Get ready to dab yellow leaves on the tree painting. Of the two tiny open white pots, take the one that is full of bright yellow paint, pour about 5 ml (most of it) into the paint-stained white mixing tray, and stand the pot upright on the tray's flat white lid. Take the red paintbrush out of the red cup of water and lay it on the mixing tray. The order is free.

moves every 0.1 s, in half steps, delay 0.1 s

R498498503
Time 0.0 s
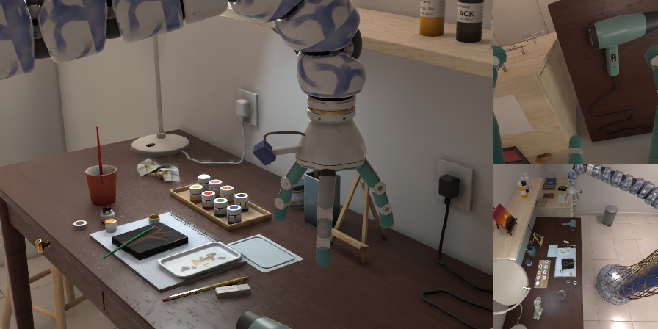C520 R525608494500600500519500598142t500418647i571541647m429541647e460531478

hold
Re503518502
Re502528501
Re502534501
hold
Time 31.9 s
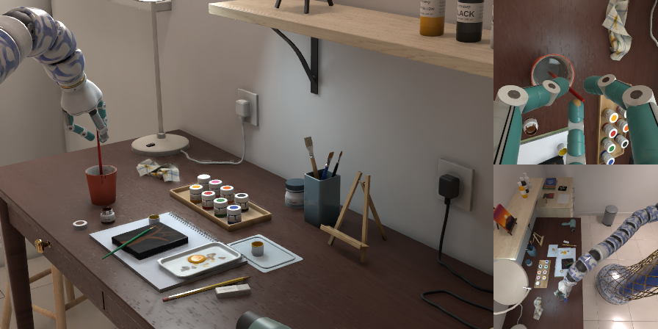C520 R412635692519588543597477506016t500485647i515508647m486508647e379576598

Rt500505500i495498500m505498500
Rt500505500i495497500m505498500
Rt500505500i495497500m505498500
Rt500505500i495497500m505497500
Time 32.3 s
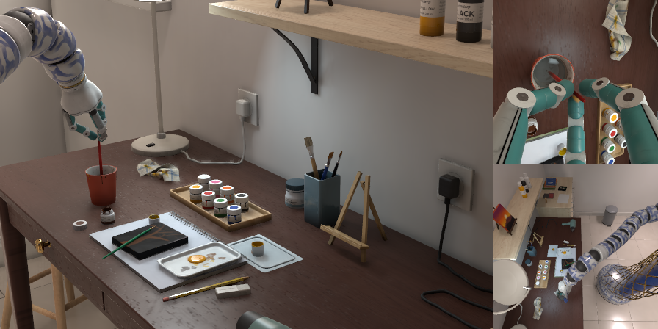C520 R412635692519588543597477506005t500491647i509506647m491506647e379576598

Rt500501499i498499499m502499499
Rt500503497i495497496m505497496
hold
Rt500503498m504497497
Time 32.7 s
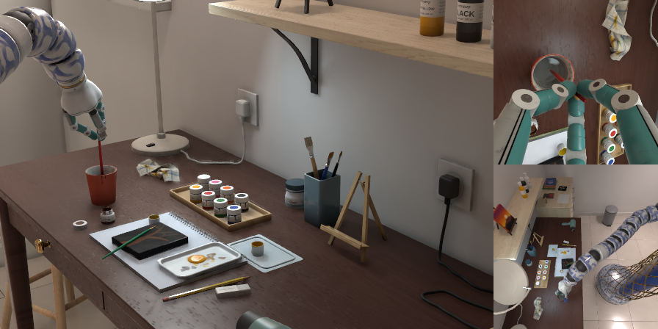C520 R412635692519588543597477506001t500492646i508505646m492505647e379576598

Rt500503499i497498498
R498494499
R498490499
R499480497
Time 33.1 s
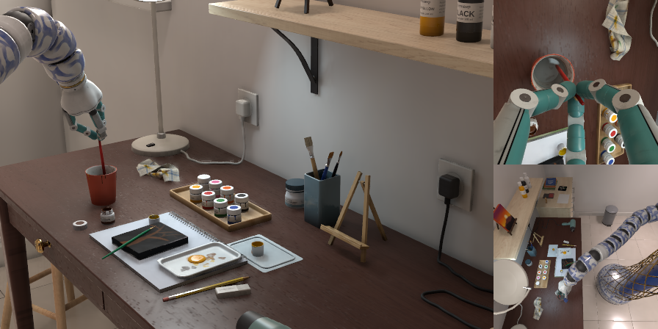C520 R412635692519588543597477506001t500492646i508504646m492505646e379575598

R498470496
R496456492
R494444488
R493432485
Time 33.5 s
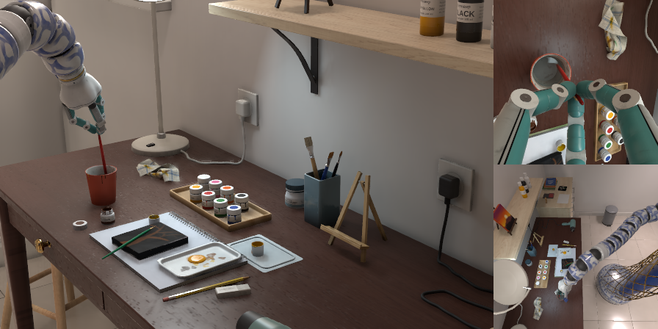C520 R412629691519588543597477506001t500492646i508504646m492505646e379573597

R491426484
R490428483
R491436484
R494454488
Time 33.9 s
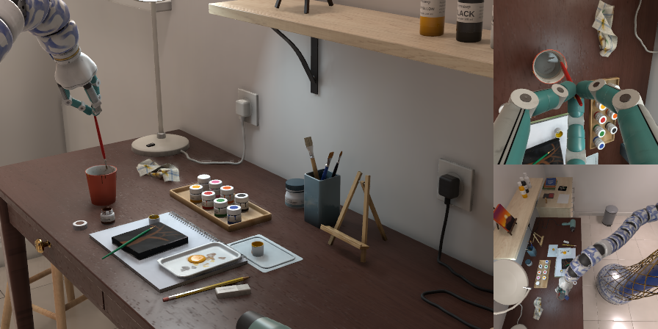C520 R411617688519588544597477506001t500492646i508504646m492505646e377568596

R494468491
R495480497
hold
hold
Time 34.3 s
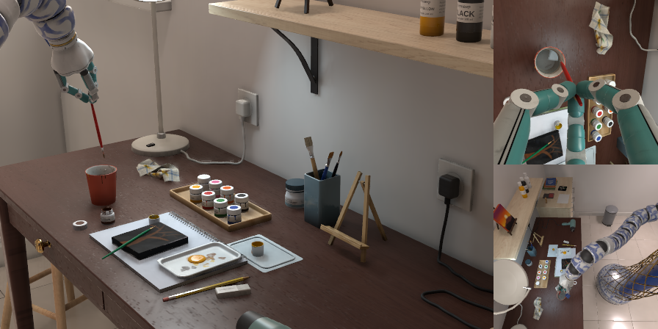C520 R410612687519588543597477506001t500492646i508504646m492505646e377566596

hold
R501498491501502498500
R508498481
R517498468502504497500
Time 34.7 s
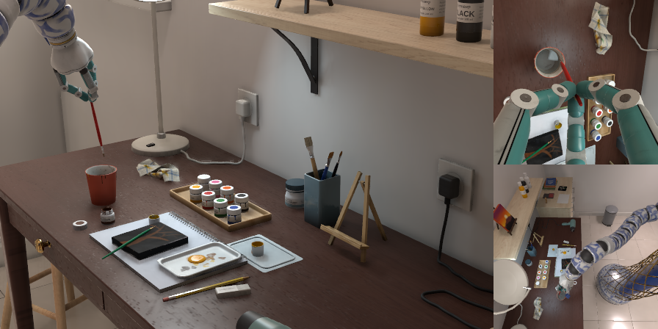C520 R410611687519588543597476505001t500492646i508504646m492505646e376567595

R526500455505508496500
R534504441506510495500
R539504430506512495500
R546510420507514493500
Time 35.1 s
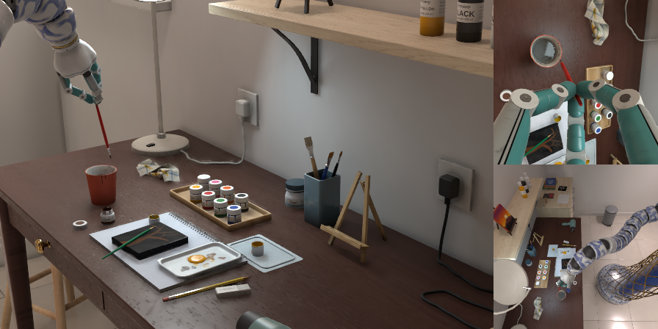C520 R415611679523586545597474500001t500492646i508504646m492505646e371574590

R549512415507516493500i497499499m503496498
R554518408506516492500
R556522402506516492500
R559526397507518490500
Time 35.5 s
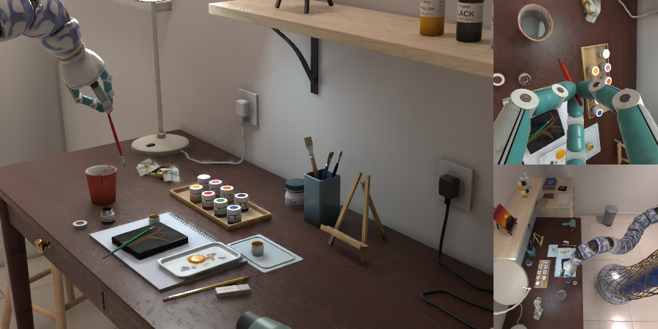C520 R424613664530583547595471491001t500492646i508505646m492504646e363583584

R558532395507518490500
R561532394507518490500
R561534394508518491500
R562532397508518491500m504498498
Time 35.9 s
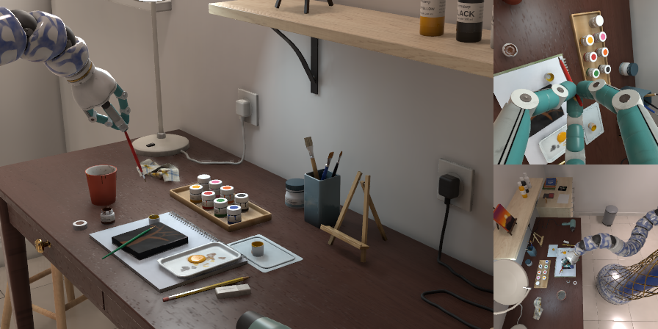C520 R436618645538578549592467480001t500492646i507505646m491504646e357591578

R562532397508518491500
R561530398507518490500
R562530397507518490500e512562455
R561532398507518490500e513564453
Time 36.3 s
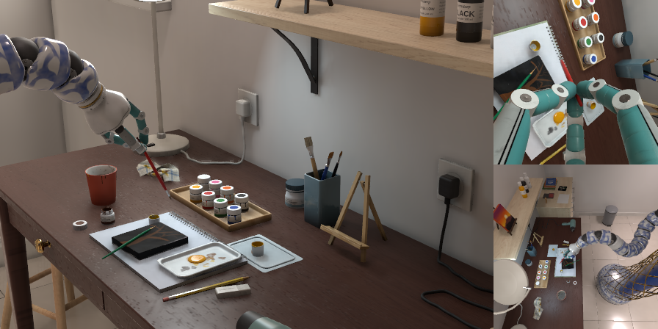C520 R447624627547574549588465468001t500492646i508505646m492504646e357600571

R562528397508518491500e517556451
R558530402508516491500
R554528408507516493500
R550522418507514493500
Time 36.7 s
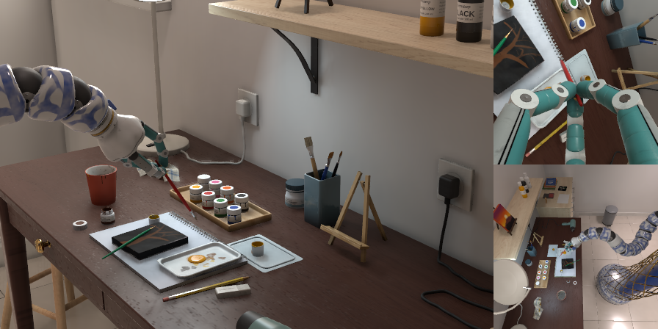C520 R458630609555569548583463458001t500492646i508505646m492504646e360609562

R541518431505512493500
R530518446503510495500
R522514462502508497500t500503498i498498499m505499498
R514506476
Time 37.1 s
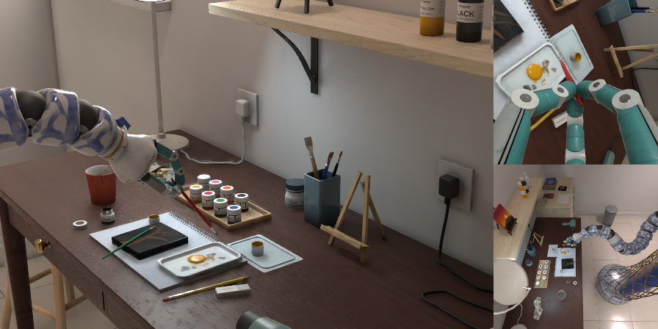C520 R465633597560565546578462451001t500492646i508505646m492504646e362613557

R507502490501502498500
hold
hold
hold
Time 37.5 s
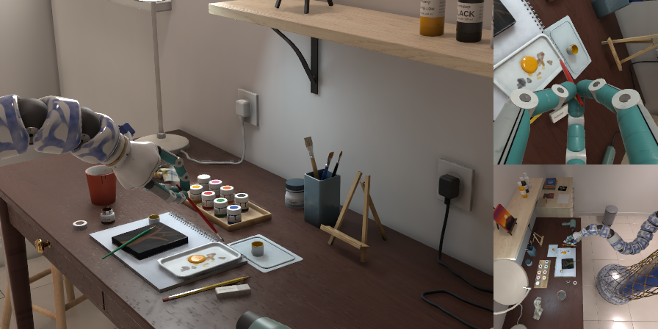C520 R466634595561564545577462450001t500493646i508504647m492505646e362613557

hold
Rt500503499i496498498m504497498
R499498502
hold
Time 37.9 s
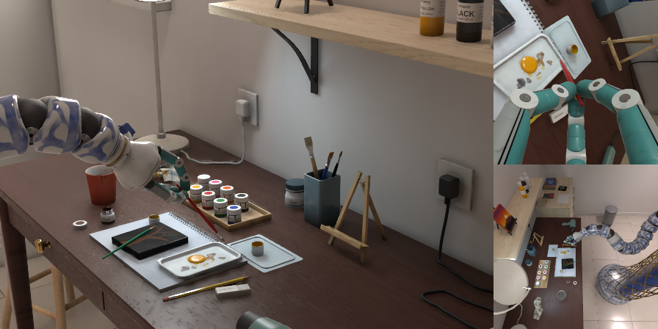C520 R466634595562564545577462450001t500493646i508504647m492505646e362613557

hold
R500504500
R501512498
R502522497
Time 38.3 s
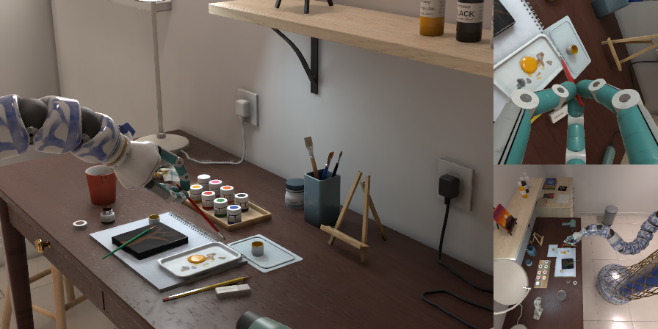C520 R467634595562564545577462450001t500493646i508504647m492505646e362614556

R502530494
R497538491
R489546488500498500500
R478550482
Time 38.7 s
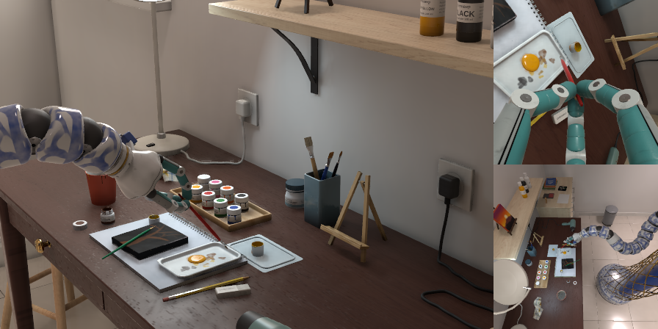C520 R467640594562564545577462450001t500493646i508504647m492505646e361617554

R472552478
R467550477
R466550479
R466554482
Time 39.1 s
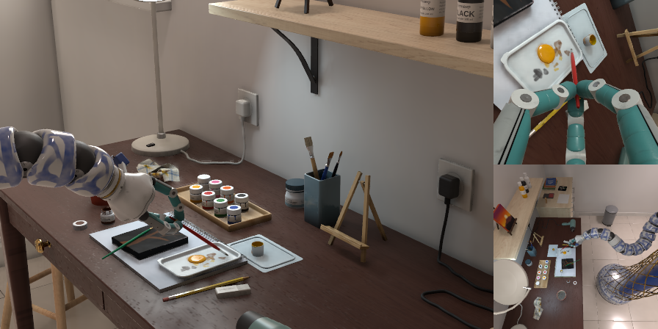C520 R462649590561564546578462450001t500493646i508504646m492504646e355623551

R467558484
R471560485t500502499i496499498
R476558488
R481556492
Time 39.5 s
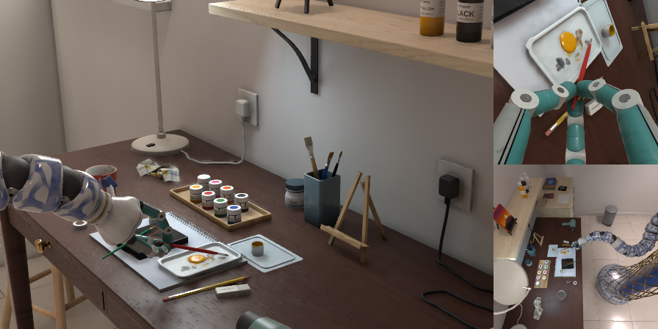C520 R457659588561564546578462450001t500492646i508504646m492504647e349628548

R483554493
R489544495
R492532497
R497518498
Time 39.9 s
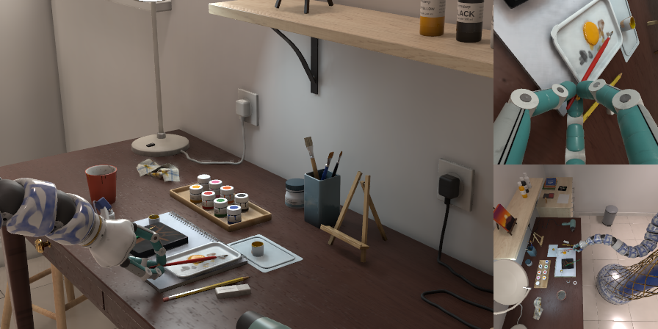C520 R454668586561564546578462450002t500492646i508505646m491504647e346632545

R498510499
R500506500
Ri498499499m505499498
Rt500501500i499500500m502500500
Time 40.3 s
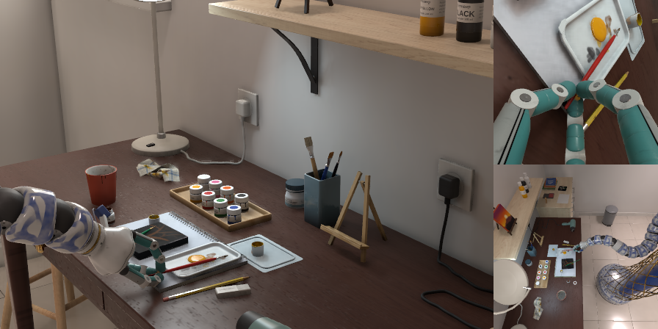C520 R454670586561564546578461450002t500492646i508505646m491504647e346633545

Rt500499500i501501500m499500500
Rt500497500i503502500m497501500
Rt500495500i505503500m495502500
Rt500490500i509505500m492504499
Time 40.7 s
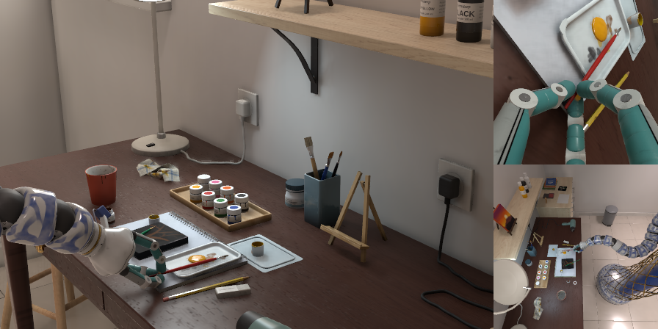C520 R454670586561564546578462450006t500489647i509506646m489506647e346633545

Rt500492500i506503500m494504499
hold
Rm499501500
hold
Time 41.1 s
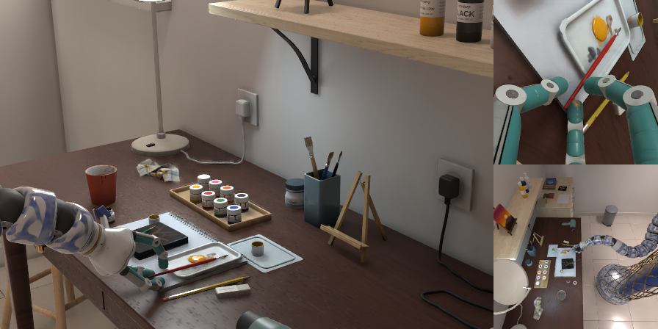C520 R454670586561564546578462450021t500482646i516509646m483509646e346633545

hold
hold
R497496501
R498490499
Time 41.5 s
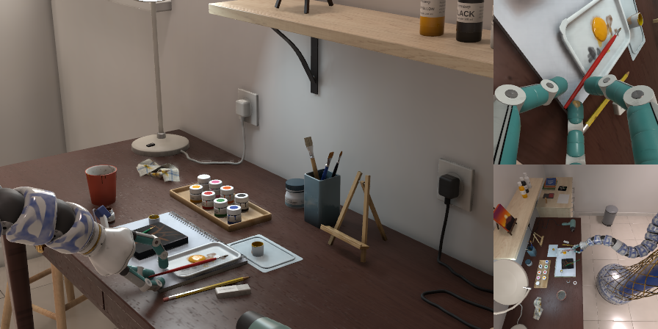C520 R454670586561564546578462450021t500482646i516509646m483509647e346633545

R498478499
R500466500499500502500t500494500i506503500m495503500
R500450500497500505500t500482500i516509500m485509500
R500436500493500510500t500477500i520512500m480512500
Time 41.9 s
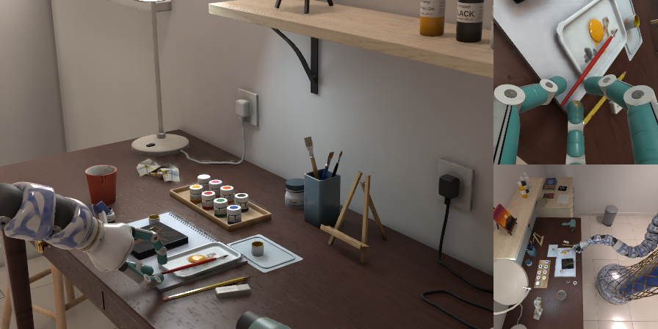C520 R454666586561565546578462450028t500477647i518511646m481511647e346630546

R499424502489500516500t500483500
R499416502484500520500i509505500
R501416503484500520500
R502422501485502521500
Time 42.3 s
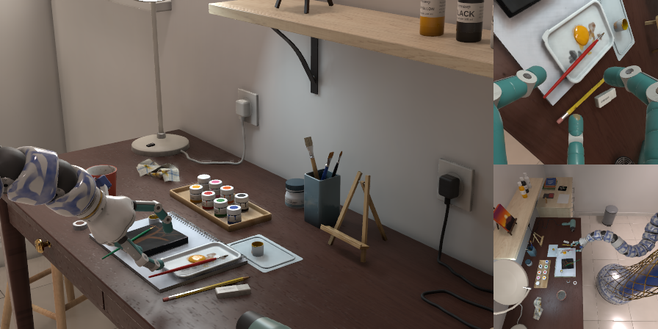C520 R454653586555573541581465453069t500457647i536521646m463521647e353620552

R502442501489500516500
R499460502491500513500
R497480501
hold
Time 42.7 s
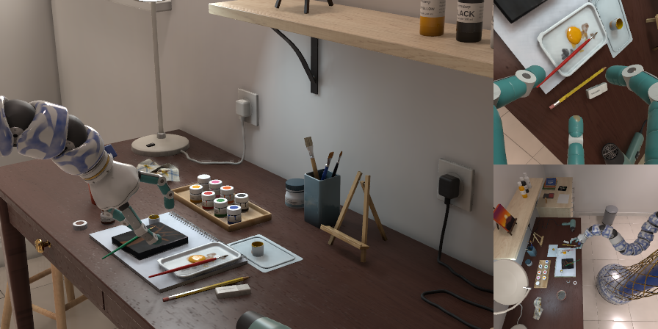C520 R454643586548580536584470455070t500457647i537521646m463522647e360613556

hold
hold
hold
hold
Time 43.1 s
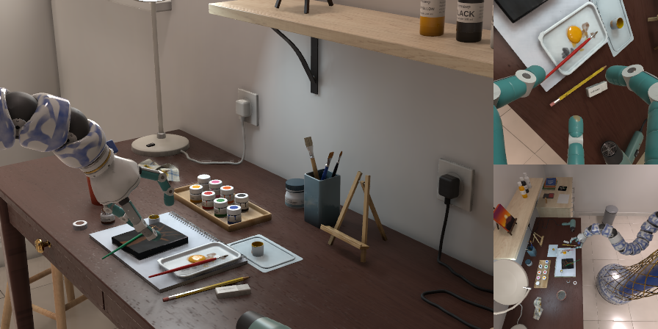C520 R454643586547581535584470455070t500457647i537521646m463522647e360613557

hold
R499500502
hold
hold
